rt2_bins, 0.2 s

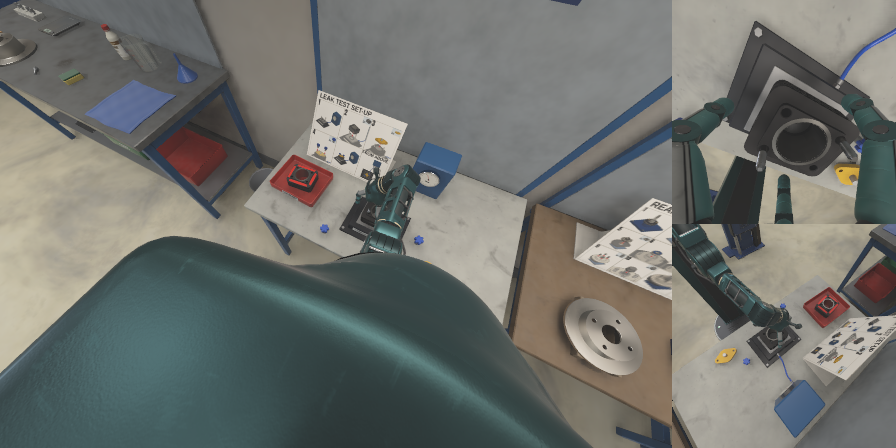R 535 135 124, 0 -3 -100, 5 -100 3, 141, tips 0 -72 152, 70 40 152, -72 42 153. Base. Camera 82 33 903, 36 23 -90, 53 -85 0

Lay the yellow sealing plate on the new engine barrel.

0 127 128 134 128 128 128 22 128 128 128 126 126 128 130 127 129 128 128 128
